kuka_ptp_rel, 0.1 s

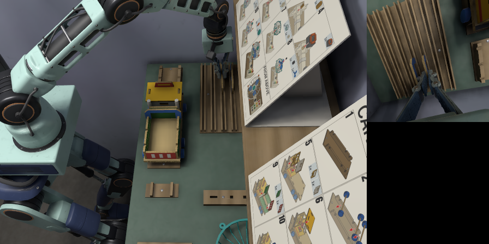R joints -22 53 18 79 -24 47 -41, 552 325 49, 10 0 -100, -100 0 -10, 5. Torso joints 344. Base. Camera 515 -562 1024, -8 57 -82, 100 3 -7

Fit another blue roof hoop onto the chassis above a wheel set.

PTP_REL {A1 0.19, A2 -0.78, A3 0.22, A4 0.19, A5 0.20, A6 0.56, A7 -0.18}
GRIP(0.1)
